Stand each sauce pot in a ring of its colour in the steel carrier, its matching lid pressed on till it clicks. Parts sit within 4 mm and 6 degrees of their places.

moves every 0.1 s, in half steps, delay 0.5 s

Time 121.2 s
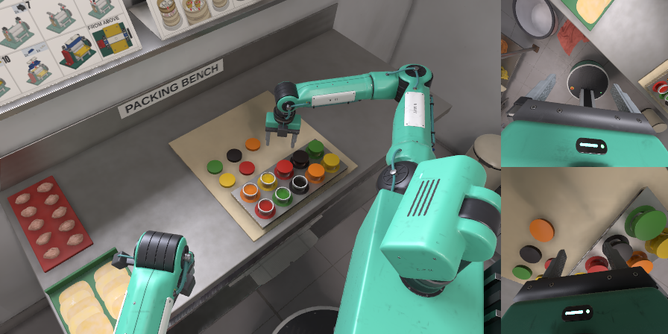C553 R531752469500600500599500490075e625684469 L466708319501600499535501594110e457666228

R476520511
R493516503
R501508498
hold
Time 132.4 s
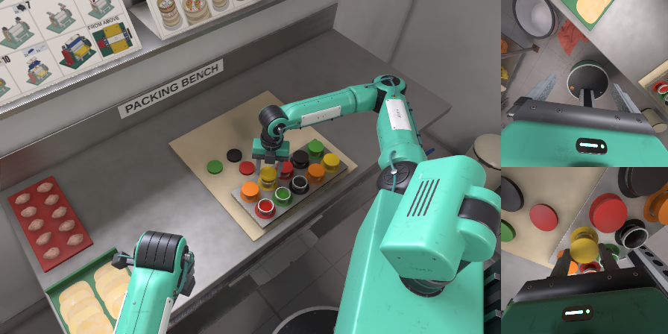C553 R521753436499599486599500490054e610696471 L466708319501600499535500594110e457666228

R500514496
R502510489
R500504486503500499500
R501504491517500499500
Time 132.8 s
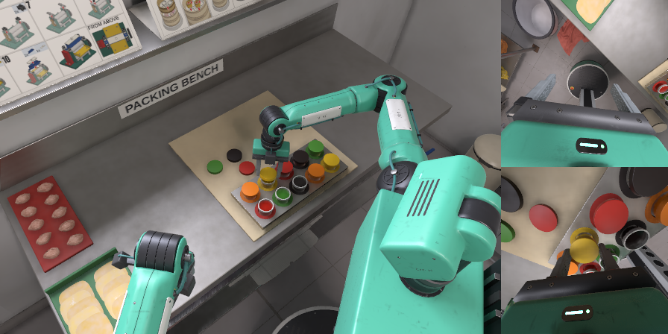C553 R522753436498599486599500490054e611696471 L466708319501600499535500594110e457666228

R501508498527500498512
R500506500522500499500
hold
hold
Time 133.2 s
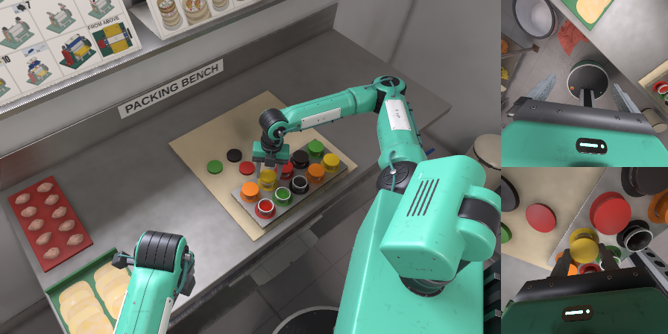C553 R522755435498599486599500490054e611697471 L466708319501600499535501594110e457666228

R503494499
R503484499
R503474499501500498500
R501480498
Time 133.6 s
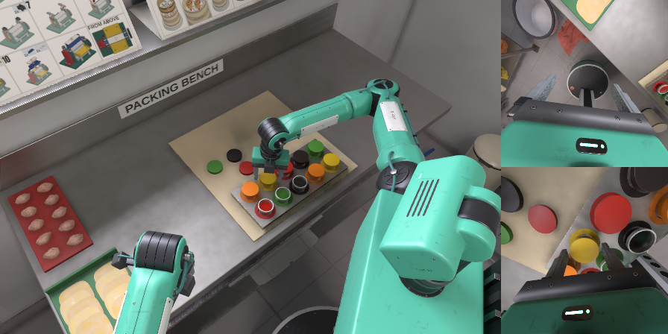C553 R521757435499600500599501490066e607700471 L466708319501600499535500594110e457666228

hold
R501498498
R503498499500500500466
hold
